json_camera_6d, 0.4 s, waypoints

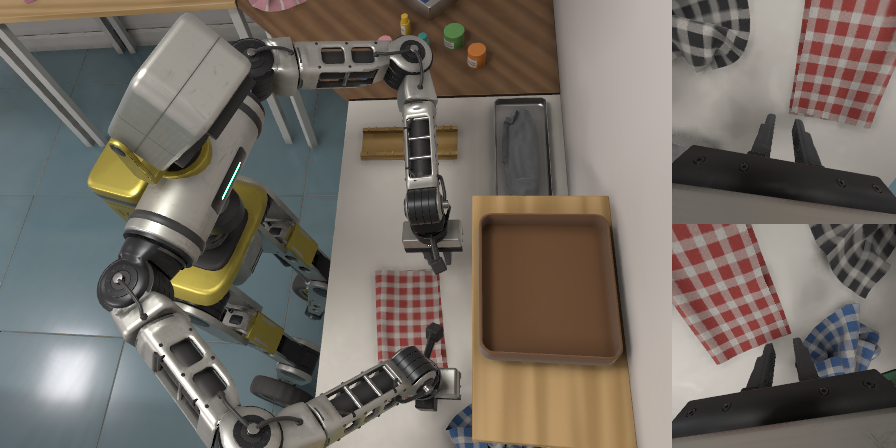R 191 315 1128, 35 40 85, 93 -6 -35, 26. L 214 72 1247, 27 49 82, -95 3 30, 25. Base. Camera 1222, -17 -45 -88
{"right": {"position": [0.191, 0.315, 1.128], "rotation": [0.091, -0.914, 0.395, 0.934, -0.059, -0.353], "gripper": 0.026}, "left": {"position": [0.214, 0.072, 1.247], "rotation": [-0.119, 0.868, -0.481, -0.954, 0.034, 0.297], "gripper": 0.025}, "base": [0.000, 0.000, 0.000]}

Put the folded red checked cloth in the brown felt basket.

{"right": {"position": [0.182, 0.312, 1.132], "rotation": [0.167, -0.920, 0.355, 0.927, 0.024, -0.374], "gripper": 0.026}, "left": {"position": [0.211, 0.079, 1.245], "rotation": [-0.201, 0.867, -0.456, -0.944, -0.047, 0.326], "gripper": 0.025}, "base": [0.000, 0.000, 0.000]}
